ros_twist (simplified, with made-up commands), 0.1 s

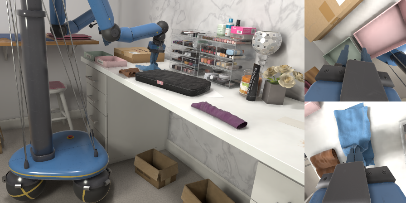R 540 -119 818, 1 36 -93, 99 -14 -5, 6. L 406 273 880, 26 0 -97, -68 -71 -18, 40. Base. Camera -353 -1533 1126, 51 80 -32, 85 -52 6

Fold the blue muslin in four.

right_twist: {linear: {x: -0.010, y: -0.025, z: -0.058}, angular: {x: 0.08, y: 0.01, z: 0.00}}
right_gripper: {position: 0.005}
left_twist: {linear: {x: 0.000, y: 0.000, z: 0.000}, angular: {x: 0.00, y: 0.00, z: 0.00}}
left_gripper: {position: 0.040}
cmd_vel: {linear: {x: 0.000, y: 0.000}, angular: {z: 0.00}}
